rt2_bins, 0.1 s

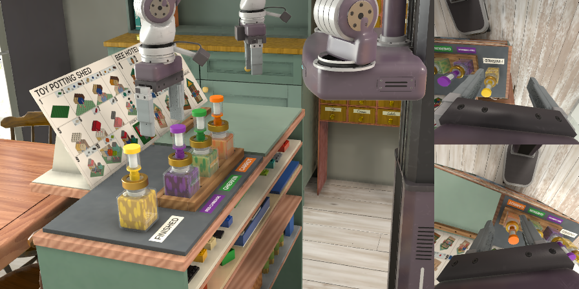R 286 -117 1135, 0 0 -100, -33 95 0, 56. L 414 393 1154, 1 0 -100, 34 94 0, 94. Base. Camera 120 1490 1534, 16 -92 -36, -99 -15 -4

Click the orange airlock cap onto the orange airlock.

1 128 128 128 128 128 128 102 128 128 128 128 128 128 0 128 128 128
